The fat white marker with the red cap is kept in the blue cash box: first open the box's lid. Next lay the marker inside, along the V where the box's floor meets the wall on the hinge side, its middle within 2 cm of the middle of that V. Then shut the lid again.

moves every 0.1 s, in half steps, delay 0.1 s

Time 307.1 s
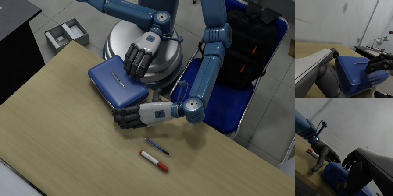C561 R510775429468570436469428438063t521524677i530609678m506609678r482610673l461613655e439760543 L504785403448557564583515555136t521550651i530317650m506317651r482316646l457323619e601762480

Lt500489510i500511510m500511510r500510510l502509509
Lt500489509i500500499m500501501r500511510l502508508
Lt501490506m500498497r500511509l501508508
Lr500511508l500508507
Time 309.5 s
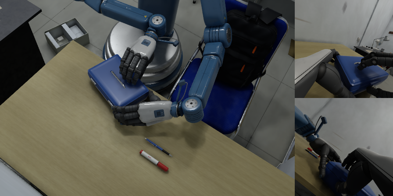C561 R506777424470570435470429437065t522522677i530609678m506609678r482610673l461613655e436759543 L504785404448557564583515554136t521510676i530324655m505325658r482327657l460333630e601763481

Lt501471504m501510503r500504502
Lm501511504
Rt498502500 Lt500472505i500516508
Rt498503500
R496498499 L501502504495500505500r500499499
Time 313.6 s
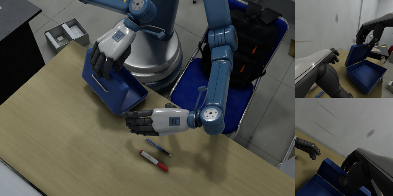C561 R479743407480596479435471430020t523549672i530590676m506592675r482595673l461598655e426720515 L518768381456573553589528535136t521531666i530315647m506337670r482337664l460339636e600747462

R454494469t498481506i500509502e469442488 L509502465466518499500t500499501m500506504r500505503l500509507
R458496472t497479505i500510502e473450492 L509504465466518499500t500499501m500505503r500505503l500504503
R460500472t500495501i500502501r500501500e477452493 L507504465466518499500t500497502r500503502l500503502
R464502473t500502499e483458493 L507506465464518501500t500495503
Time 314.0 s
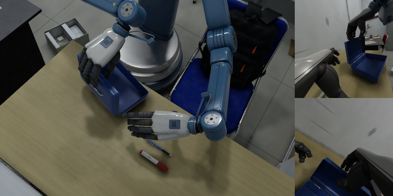C561 R470743400481596481434473430046t521531678i530600679m506597678r482597673l461600655e419707512 L520770372462584539593534516136t521528668i530315647m506347676r482345670l460349643e597741456

R467504477t501504499i500497499e485458494 L507504465464518501500t500492505
R474504484t500503500e489462494 L509506465464518499500t500500499i500503502m500501500r500490494l500491493
R483502490i500498499e495470495 L509506465466518499500t500490502i500510508m500505501r500492495l500492495
R493500495e500486498 L509506465466518499500t500498501i500504504m499500500r500503501l500503502
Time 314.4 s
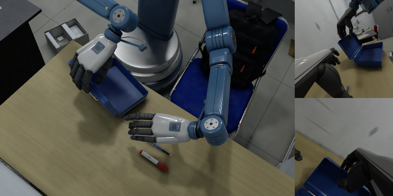C561 R463745395481596481434473430041t521535677i530598678m506598678r482598673l461600655e415698510 L522772363466592521593536494136t521523671i529317649m506348676r482341668l460345640e593737451

R496498501e502496498 L507506467466518499500t500500502i500504505m500498500r500506503l500505503
L507508467464518499500t501502500i500504505r500505503l500505503
L509508465464518501500t501498501i500509509r500502502
L509508465465518501500i500510510l499498499
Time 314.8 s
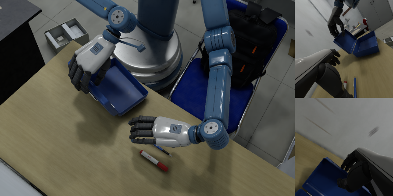C561 R463745394481596480434472430040t521536677i530597678m506598678r482598673l461600655e414696510 L524775355467594505591533475136t521521673i529323656m506348677r482346670l461352645e591733448

L509506467468516499500i500511509
L509506469468516499500i500511508
L511508467466518499500i501511508
L509508469466518499500i501511507
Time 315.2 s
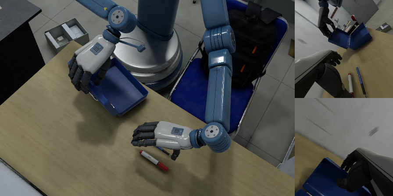C561 R463745394481596480434472430040t521536677i530597678m506598678r482598673l461600655e414696510 L526777345465592484586524455136t522518674i529338669m506348677r482347671l460350644e589729445

L508508471470516500500t500494502i500503501m500502500
L507506477476512501500t500482504i499506500m500506500
L504500484482508499500t500502499i500501501m499500500
L501498494t500500499i500504502m499500500
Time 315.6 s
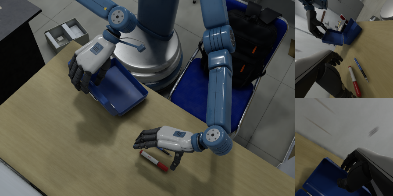C561 R463745394481596480434472430040t521536677i530597678m506598678r482598673l461600655e414696510 L527779338463588471580515442136t522511676i530346673m506350677r482347671l460350644e588727443

L500498502496500499500t500511497i500501502m500497500
Lt500506499i500501501
hold
hold
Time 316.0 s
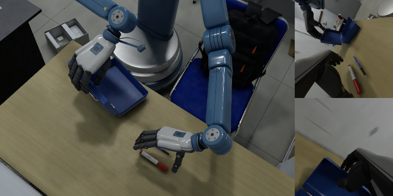C561 R463745394481596480434472430040t521536677i530597678m506598678r482598673l461600655e414696510 L527780337462587467580512441136t522518674i530348675m506349677r482347671l460350644e588727444

hold
hold
L499494504
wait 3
Lm500501500
Lt500499500i498501500m500521500r500511502l500502501
Lt500498501i495502501m501566479r500554495l503530509
Lt500498501i493503501m502581446r502589458l508574497
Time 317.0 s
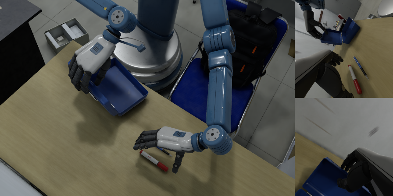C561 R463745394481596480434472430040t521536677i530597678m506598678r482598673l461600655e414696510 L527779337462587467580512441136t522519674i529349675m506355677r482350672l460351645e588727444

Lt500498501i494503501m503556436r504574430l510587457
Lm502521459r502533435l506554434
Ll502516451
Lm500501493r501500490l500499479
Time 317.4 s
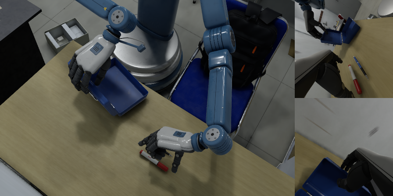C561 R463745394481596480434472430040t521536677i530597678m506598678r482598673l461600655e414696510 L527779337462587467580512441101t522516675i522351676m509437613r485443605l470446606e588727444

Lr501500497
L497504504500498500500r500500498
L495518503500496500500
L493528503500494500500
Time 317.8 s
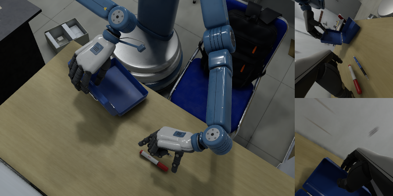C561 R463745394481596480434472430040t521536677i530597678m506598678r482598673l461600655e414696510 L527780337463587467580512441100t522516675i521352676m509438606r486443595l469445585e588728444

L497530504
L497526506498498498500
L492518511497500495500
L490510513493500493500
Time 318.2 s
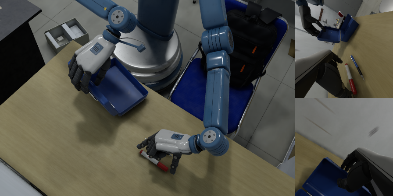C561 R463745394481596480434472430040t521536677i530597678m506598678r482598673l461600655e414696510 L526787337464587466582512443100t522516675i521352676m509438606r486443594l469445585e587730445

L493508509490500488500
L497506506490500486500
L497504506493500491500
L499500504497500495500
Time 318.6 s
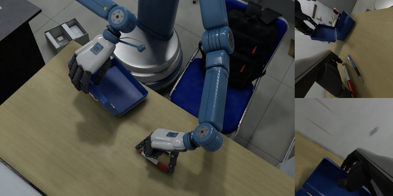C561 R463745394481596480434472430040t521536677i530597678m506598678r482598673l461600655e414696510 L525789338470587461582503443100t522516675i521352676m509438606r486443594l469445585e589733447

hold
hold
L499496504t500498501i500501501
Lt500495501i500505501
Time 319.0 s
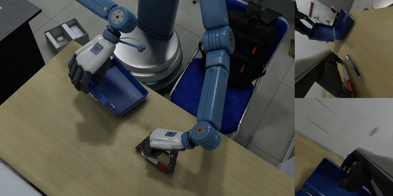C561 R463745394481596480434472430040t521536677i530597678m506598678r482598673l461600655e414696510 L525790338472587460582500443100t522516675i521352676m509438606r486443594l469445585e590734448

Lt500492502i500508502
Lt500490501i500508501
Lt500495502i500498500l501500499
Lt500488504i500503501m500500496r500499497l501499497
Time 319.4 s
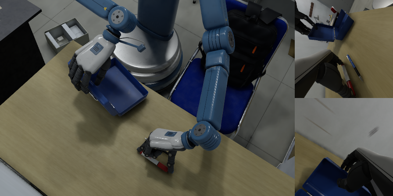C561 R463745394481596480434472430040t521536677i530597678m506598678r482598673l461600655e414696510 L525790338472587460582500443093t522514675i521361679m509438606r486443594l469445585e590734448

Lt500482505i500510502m500501495r500500496l501499496
Lt500483504i500515503m500500495r500500496l501499496
Lt500484503i500517503m500500495r500500496l501499496
Lm500500496r500500496l501499497
